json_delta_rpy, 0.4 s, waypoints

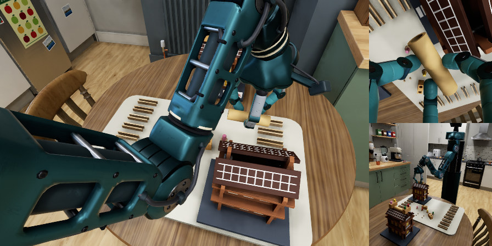R 439 -240 261, 2 7 -100, -44 89 6, 30, tips 0 -22 152, 22 13 153, -20 11 152. Base. Camera 100 -176 588, 66 15 -74, 17 -98 -5

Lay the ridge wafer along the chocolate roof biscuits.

{"arm": {"position": {"x": -63.8, "y": -23.1, "z": -10.3}, "rotation": {"roll": -4.0, "pitch": 0.8, "yaw": -2.4}, "grip": 0.10, "thumb": {"thumb_x": 0.0, "thumb_y": 1.9, "thumb_z": -1.3}, "index": {"index_x": -7.0, "index_y": -4.0, "index_z": -3.0}, "middle": {"middle_x": 2.8, "middle_y": -1.7, "middle_z": -1.1}}, "base": {"forward": 0.1, "left": 0.0, "turn_left": 0.0}}
